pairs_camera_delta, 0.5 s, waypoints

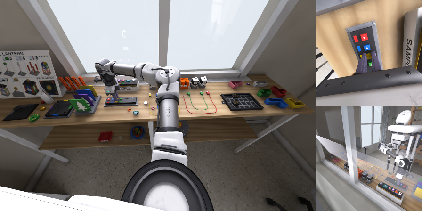R -281 -48 708, -1 68 74, -5 -74 68, 14. Base. Camera 525, 0 -67 -74

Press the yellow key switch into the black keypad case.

position x=+2 y=-3 z=-3 rotation rx=-0.2 ry=+0.0 rz=+0.3 grip=+13 | base forward=+0 left=+0 turn_left=+0.0
